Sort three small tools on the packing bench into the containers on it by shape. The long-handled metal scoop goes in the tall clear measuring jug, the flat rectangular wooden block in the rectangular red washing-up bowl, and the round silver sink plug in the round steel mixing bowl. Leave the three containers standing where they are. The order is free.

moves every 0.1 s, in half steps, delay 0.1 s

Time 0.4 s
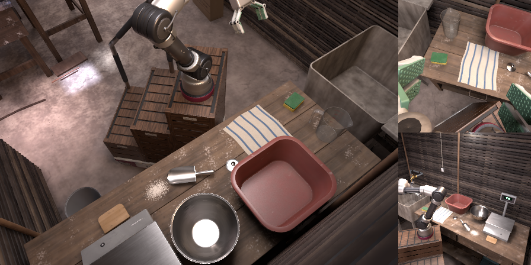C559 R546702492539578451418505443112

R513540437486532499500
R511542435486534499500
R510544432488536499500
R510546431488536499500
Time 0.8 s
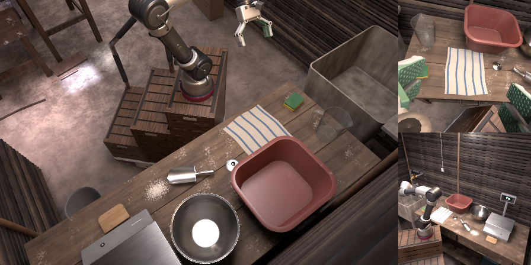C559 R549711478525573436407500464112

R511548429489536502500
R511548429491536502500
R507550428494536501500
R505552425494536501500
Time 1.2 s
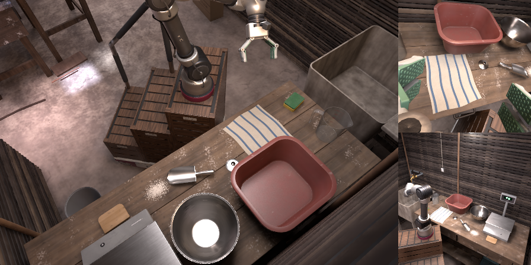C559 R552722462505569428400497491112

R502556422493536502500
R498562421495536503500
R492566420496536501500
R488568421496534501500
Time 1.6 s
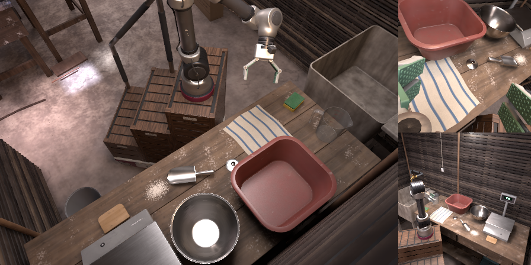C559 R552736445483567428402495519112

R483570424495530503500
R478572427495528503500
R474572428497528503500
R470572429498526501500
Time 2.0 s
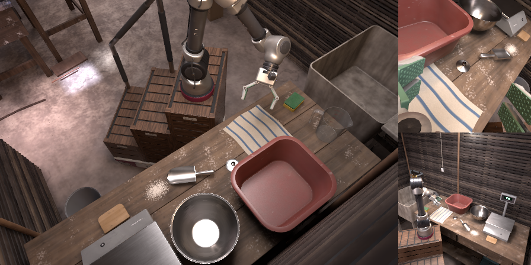C559 R548752428464564432409493542112

R463572432498524501500
R458574436497520503500
R455574440497518503500
R450572441496514501500
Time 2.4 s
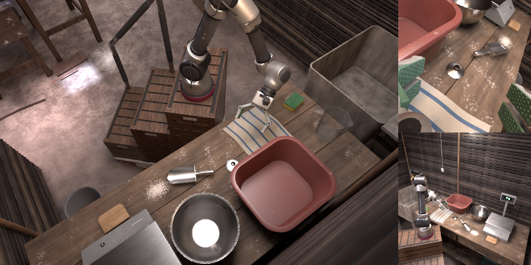C559 R540768413451562439418491557112

R451548431492510498500
R458514416487506493500
R471500423487502493500
R481506448491498496500
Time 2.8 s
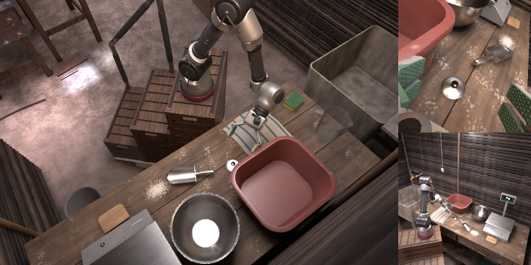C559 R531777397447560440423497564112

R490508473495498497500
R496502491
hold
hold
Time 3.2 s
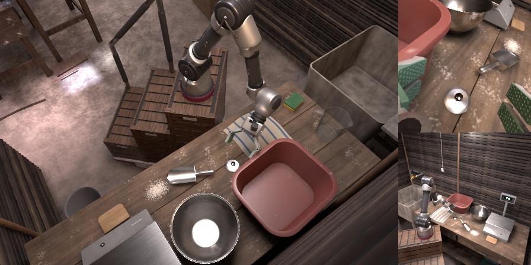C559 R530778391449559438423500563112

R500498502500498500460
R500498502500500500460
R498496501500500500460
hold
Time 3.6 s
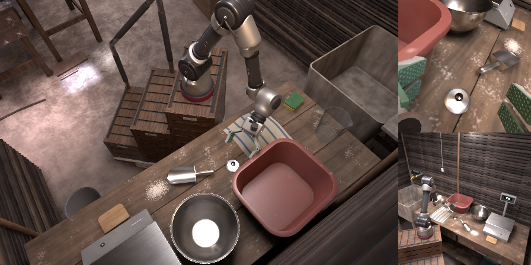C559 R530779391449559438423500563112

R498496501500500500460
R500498502500500500460
R500498502500500500479
hold
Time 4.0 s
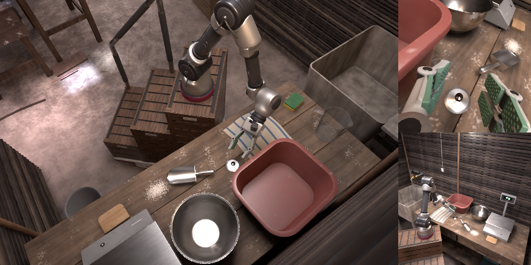C559 R530779391449559438422500563050

R498498501
R491510502
R485528501
R479554495
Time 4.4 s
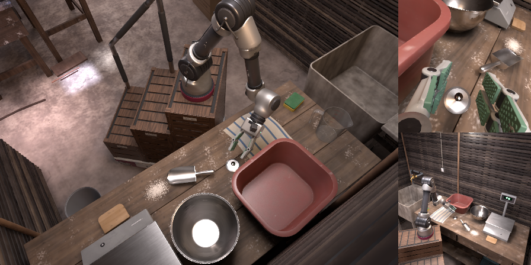C559 R529781391449559438422500563050

R476572488
R479570485
R485556486
R490538489
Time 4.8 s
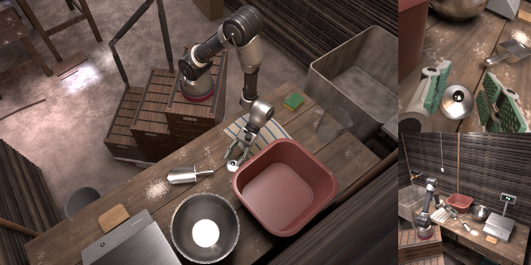C559 R524795388449559438423499563050

R493522494
R496508499
R498500501
hold
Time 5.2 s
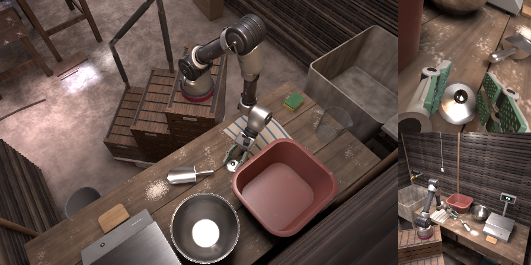C559 R523800387449559438422500563050

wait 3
R500494502
R500492502
hold
R497496503
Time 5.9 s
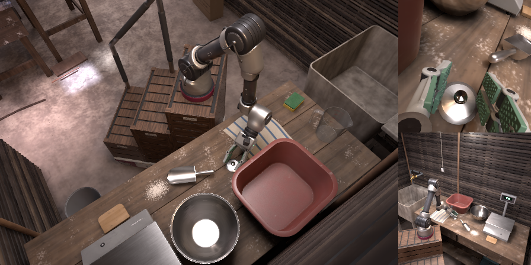C559 R524800387449559438422500563050

hold
hold
R500496502498500500460
R500496502498500500460
R500496502500500500460
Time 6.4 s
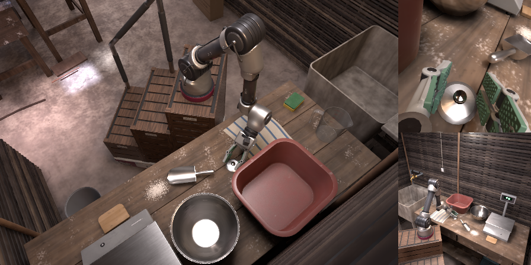C559 R523800387449559437422500563050

hold
hold
R498498501500500500466
hold
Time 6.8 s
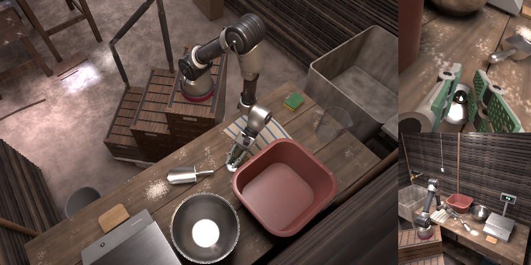C559 R524800387449559437422500563019

hold
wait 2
R498482501
R498460500
R494432492
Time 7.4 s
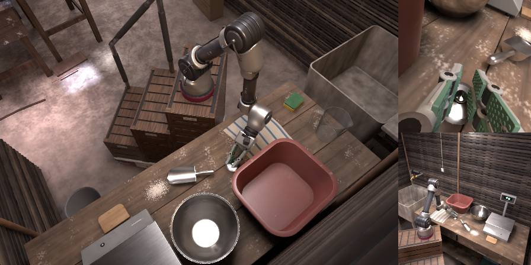C559 R523797387449559438422500563019

R488414481501502502500
R477408468503504505500
R466410461503504505500
R456412459
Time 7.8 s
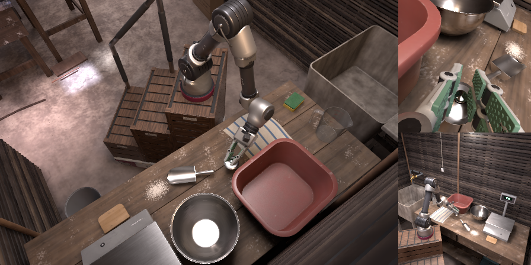C559 R520780381447560440423497564019

R448416459498496501500
R446424450498492500500
R450432441498492500500
R460446425498490500500
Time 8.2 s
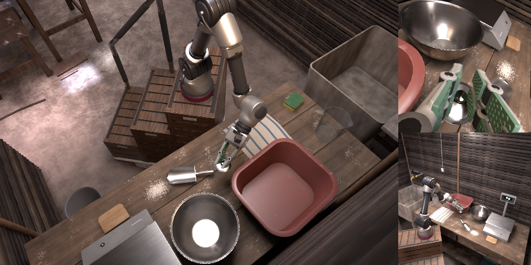C559 R510764370449560439421497562019

R469460413500490498500
R475476406503488497500
R478490404505486495500
R476498404507486496500
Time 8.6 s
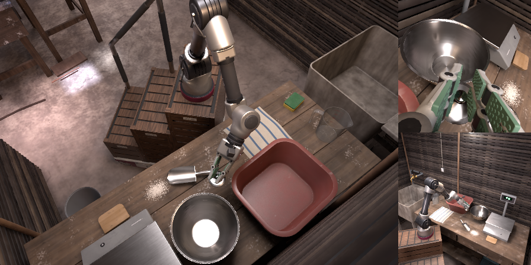C559 R504757351455563436417497556019

R474502403510486494500
R469508404510484492500
R466516408511484490500
R465526414511482490500
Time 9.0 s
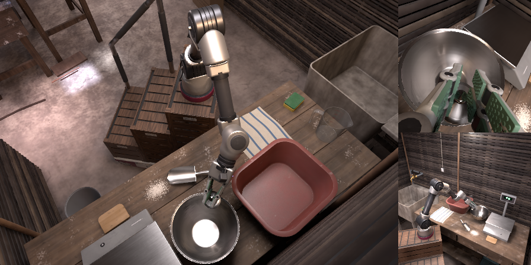C559 R498759329465570438411497546019

R465534424511484490500
R475534449506488493500
R489530477503494497500
R497518495
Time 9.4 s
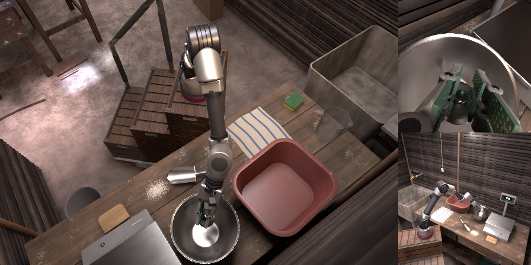C559 R492766315476576440407500537019

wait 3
R500498502
hold
hold
R497498503
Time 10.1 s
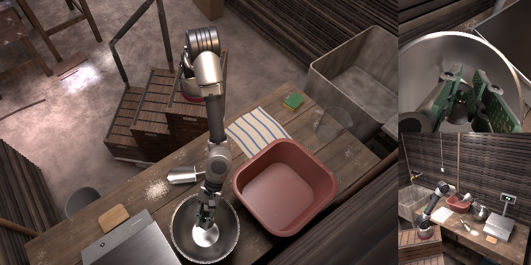C559 R492768314476576440407500537019

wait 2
R500496502
R500498502500500500507
R498510500
R497524495
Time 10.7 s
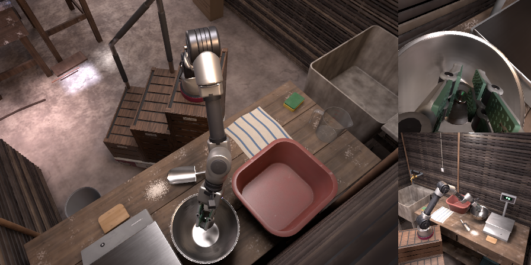C559 R492769314476576440407500537019

R494548490
R491568486
R490582481
R490582481499498498500
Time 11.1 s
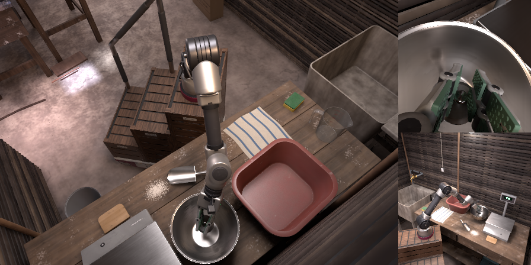C559 R491779312475577441407499537020

R489570485
R492554490
R494536492
R495522495
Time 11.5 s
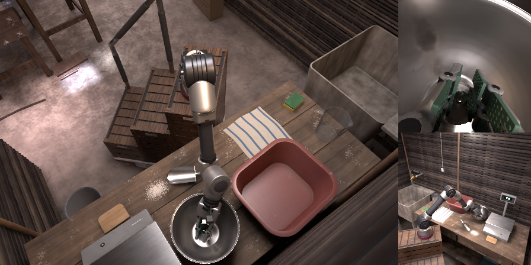C559 R490796308476577440407500537020

R498508500
R500502502
hold
hold
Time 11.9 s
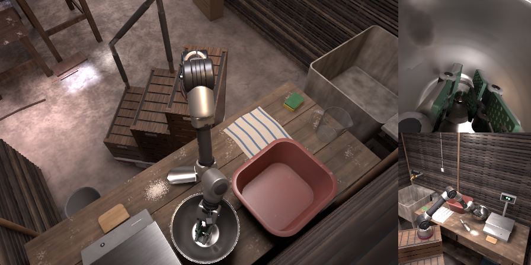C559 R489799308477576440407500537020

R498498501500500500540
hold
hold
hold
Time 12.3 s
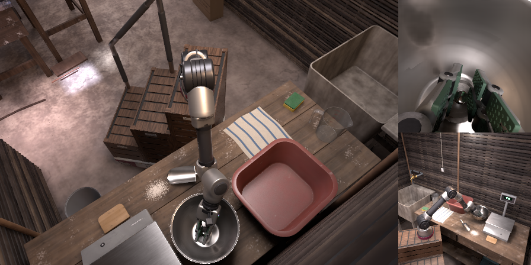C559 R489799307477577440407500537021

hold
hold
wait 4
R498494501
hold
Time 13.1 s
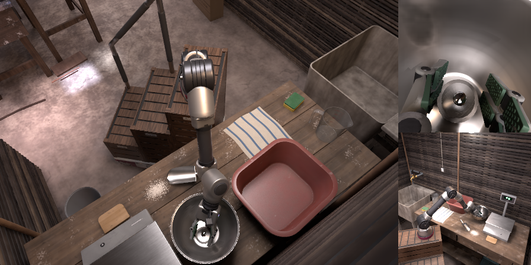C559 R489799307476577440407500537060

hold
R499496504
hold
R499494504500500500540
R499480504500500500540
R500460508500500500540
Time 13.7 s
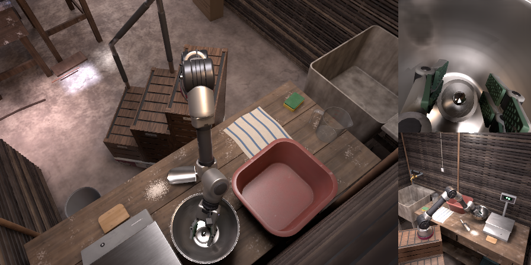C559 R489798308476577440407500537060

R500430516498502501540
R495408519498504501500
R474404514495508505500
R449410508490512506500
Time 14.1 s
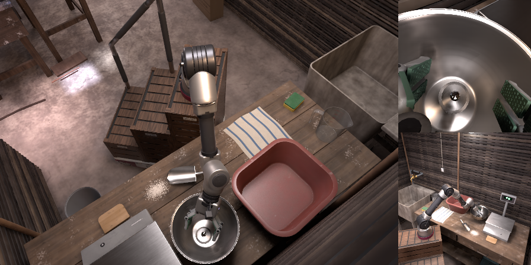C559 R488783310475575439408500538100

R425424503490516508500
R410436499489520510500
R402454499490520508500
R394470504493520504500
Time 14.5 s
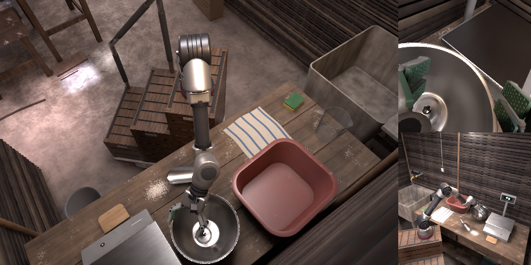C559 R472768310463569438413498549102

R394480506495518503500
R393486507498518501500
R393492509500518500500
R392496513502518499500
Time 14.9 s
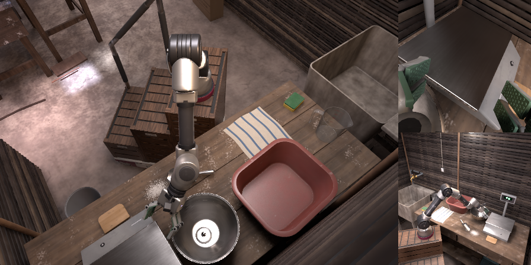C559 R449765310454567442420499561102

R393500516505516497500
R393502518506516493500
R394506520508516492500
R395510524511516490500
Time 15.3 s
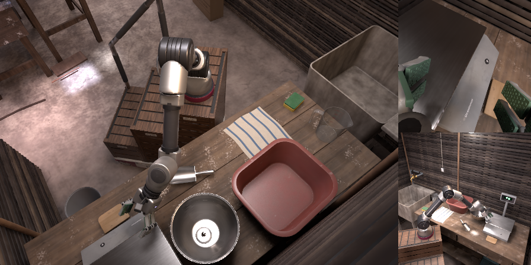C559 R426766313451571450428499570102

R398516529511514486500
R400518532512514484500
R405524537515514481500
R410532540518512477500
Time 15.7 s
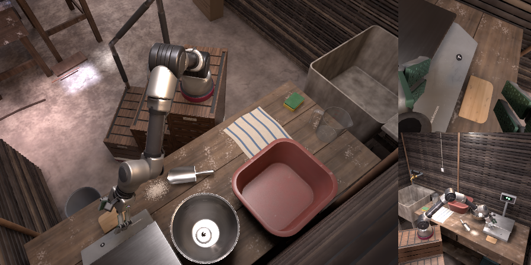C559 R404770319454580462436500577102

R420542541520510476500
R433548540521510474500
R458546529515506481500
R484536517506502491500
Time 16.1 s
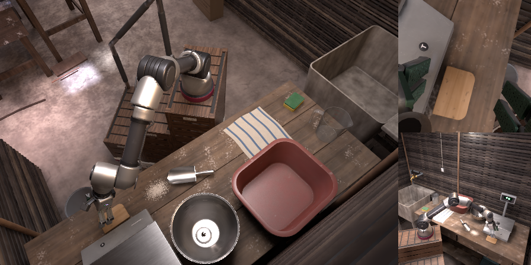C559 R388780327468591476441500581102

R498518510
R499504504
hold
R500498502500500498500
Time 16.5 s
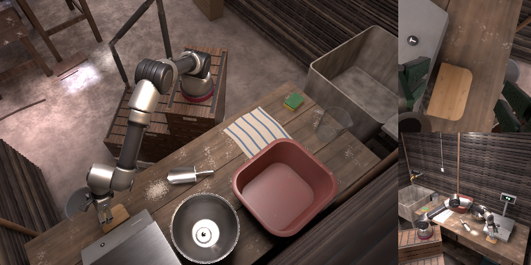C559 R387784328469592478442500581102

hold
R500498502500500500500
hold
hold
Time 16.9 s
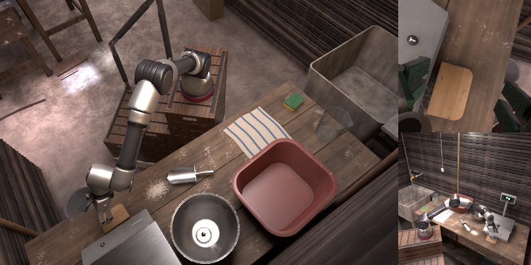C559 R388784328470593478442500581102

R499508504500502500506
R501522504
R504546507500504500500
R506562510500504500500
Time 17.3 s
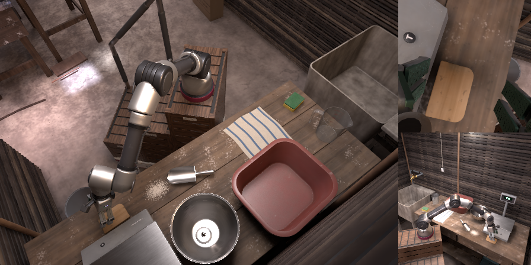C559 R388788328469593478443500582106

R506560508
R507550506
R507534506
R505522505
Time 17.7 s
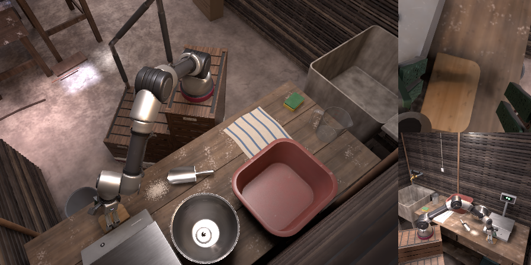C559 R390800330469593479444500583108

R501508502
hold
hold
hold
R498504501
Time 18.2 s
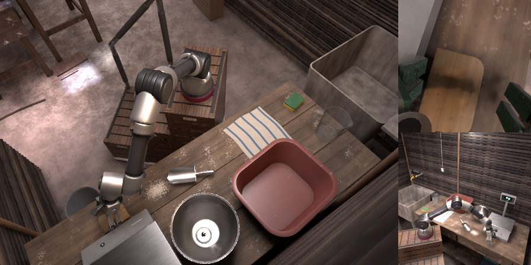C559 R390803330469593479444500583108

R498510501
hold
hold
hold
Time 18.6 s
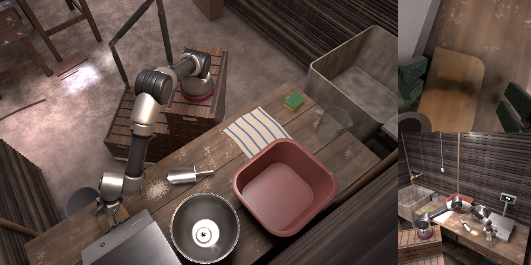C559 R390804330469593479444500583108

R500500500
hold
R500500500
hold
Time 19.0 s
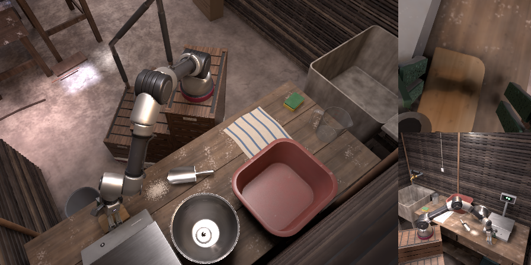C559 R390804330469593479444500583108

hold
hold
R500500502500502500460
R500500502500502500460
R500498502502500500460
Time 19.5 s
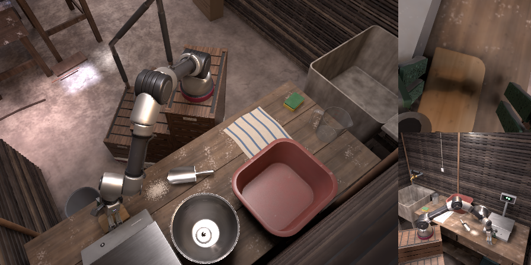C559 R390805330469593478444501583108

hold
hold
R500498502500500500460
R500498502500500500490
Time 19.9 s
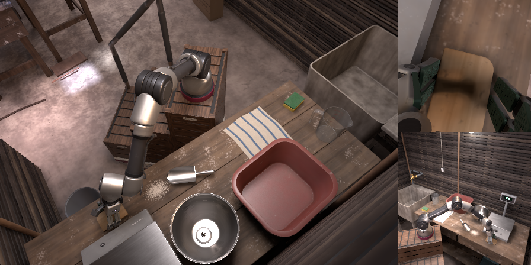C559 R390805330469593479444500583080

R498498501500500500490
R498498501498500500490
hold
hold
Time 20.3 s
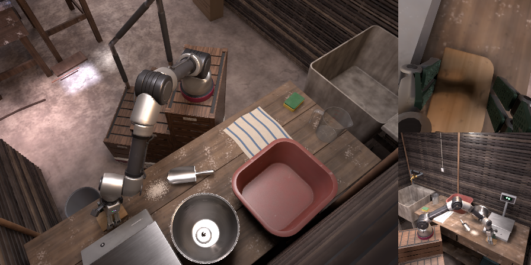C559 R390805330469593479444500583080

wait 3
R500480502
R501460504500502502500
R505428514498502508500
R515408524497502514500
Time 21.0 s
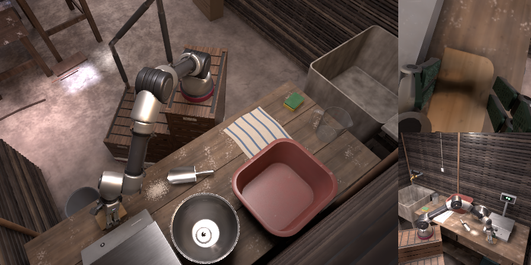C559 R390799330468592479445500583080

R536406531495502519500
R559420530493500521500
R578434525491498519500
R590446519490496514500
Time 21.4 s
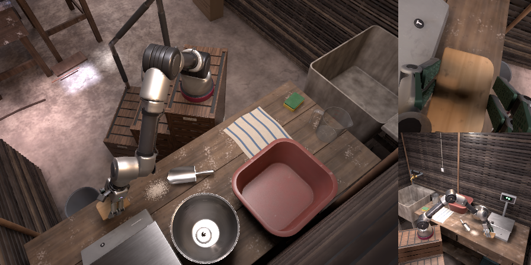C559 R400781336455586475445496584080

R594454512491496510500
R597456507492496508500
R598458501494496509500
R599460499494498509500
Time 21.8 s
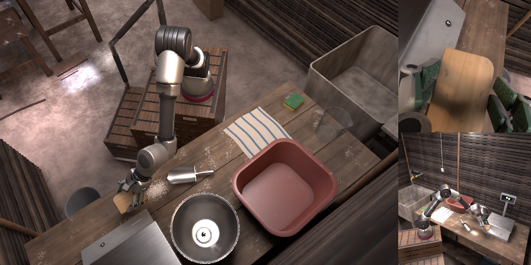C559 R421771338448579468443496582080

R599462497494498507500
R601464497495498505500
R600468501495496505500
R602472504495496505500
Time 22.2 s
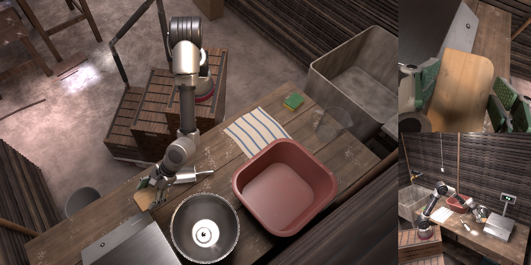C559 R443764338444575464442496581080

R604474504497496503500
R604476504498496501500
R603476506498496500500
R603476506498494500500
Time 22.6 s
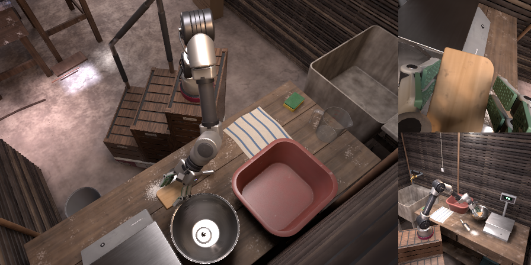C559 R466759339443572459439497579080

R606480505
R606484505500496498500
R607486507503494497500
R607488509503494497500
